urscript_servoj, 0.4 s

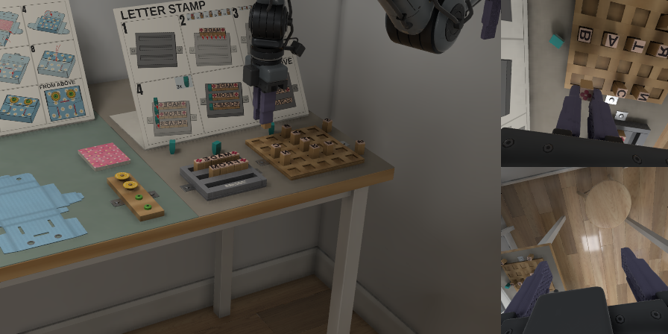R joints 44 -14 -15 63 1 -109 19, 617 -31 317, 0 0 -100, 0 -100 0, 94. L joints 62 58 -112 104 -47 -24 -51, 322 322 77, 0 0 -100, 0 -100 0, 15. Torso joints 772. Base. Camera -544 -1035 794, 47 75 -46, 86 -50 5
servoj([0.7627, -0.2502, -0.2626, 1.1023, 0.0221, -1.8971, 0.3397]) # right
rq_move(0) # right
servoj([1.0793, 1.0083, -1.9614, 1.8108, -0.8136, -0.4267, -0.8820]) # left
rq_move(215) # left
set_torso([0.772])
set_base([0.000, 0.000, 0.0000])

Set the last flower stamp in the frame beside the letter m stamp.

servoj([0.7621, -0.2498, -0.2634, 1.1015, 0.0221, -1.8957, 0.3400]) # right
servoj([0.9997, 1.0155, -2.0496, 2.0338, -0.7408, -0.6570, -0.7671]) # left
rq_move(234) # left
set_base([0.000, 0.000, -0.0001])
